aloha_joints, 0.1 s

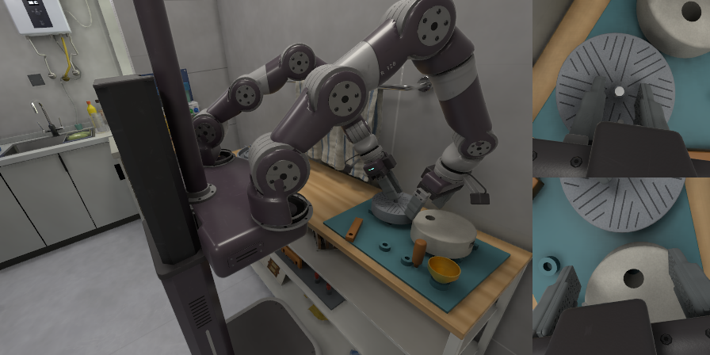R joints 23 43 2 104 -151 -39 53, 454 -283 105, 5 31 -95, 99 -17 -1, 91. L joints -33 55 -1 94 -98 -20 67, 484 -176 92, 20 -53 -82, -94 -35 0, 32. Torso joints 668. Base. Camera -171 -569 529, 43 78 -45, 85 -52 -11
[-0.573, 0.960, -0.024, 1.649, -1.709, -0.354, 1.167, 0.34, 0.402, 0.757, 0.033, 1.813, -2.641, -0.682, 0.921, 0.97, 0.668, 0.000, 0.000, 0.000]

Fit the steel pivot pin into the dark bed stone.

[-0.582, 0.994, -0.026, 1.615, -1.704, -0.348, 1.170, 0.34, 0.402, 0.757, 0.033, 1.814, -2.640, -0.681, 0.921, 0.97, 0.668, 0.000, 0.000, 0.000]
